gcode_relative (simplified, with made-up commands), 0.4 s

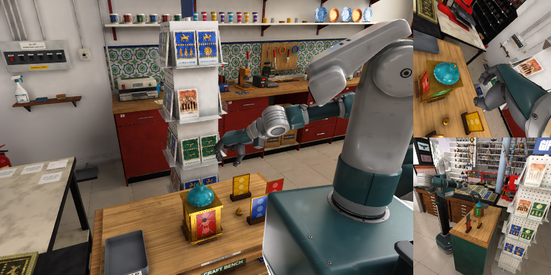R 515 77 1075, 24 12 -96, 52 82 23, 40, tips 15 19 124, 24 74 125, 6 74 125, -10 40 66, -22 39 59. Base. Camera -198 266 1482, 91 -15 -40, -17 -99 -2

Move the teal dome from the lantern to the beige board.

G91 G1 X-12.8 Y38.0 Z25.1 A0.2 B6.4 C-15.4 S39.9
